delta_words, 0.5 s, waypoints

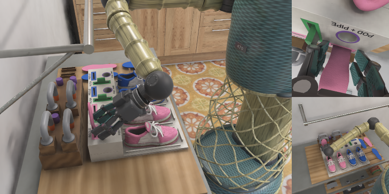R -149 596 599, -80 58 -13, 16 1 -99, 58. Base. Camera 721, 0 63 78, 100 0 0

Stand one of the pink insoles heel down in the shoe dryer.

R right 1 up 1 near 2 tipnear 1 close 9 B500500500
